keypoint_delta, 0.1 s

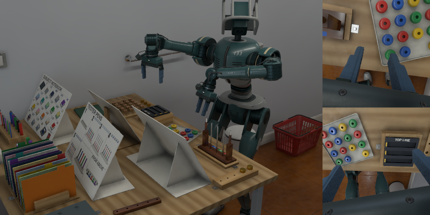R -51 688 2059, 1 100 0, -76 0 65, 110. L 201 836 1949, -29 94 -16, -51 -1 86, 40. Base. Camera 994, 0 38 92, 100 1 0

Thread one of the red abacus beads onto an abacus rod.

R500500500 L494530497475489499465489493
